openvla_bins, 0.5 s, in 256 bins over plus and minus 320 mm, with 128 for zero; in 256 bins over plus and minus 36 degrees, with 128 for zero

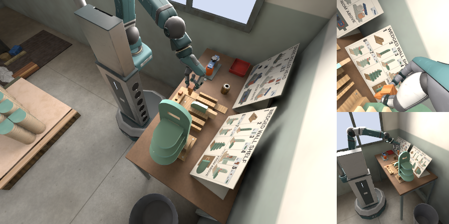R 100 -109 709, -14 71 69, 86 42 -27, 8, tips 16 31 124, 16 63 125, 7 45 62. Base. Camera 900, -2 -49 -87

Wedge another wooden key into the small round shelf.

128 128 128 128 128 128 0 128 128 128 128 128 128 128 128 128 106 128 121
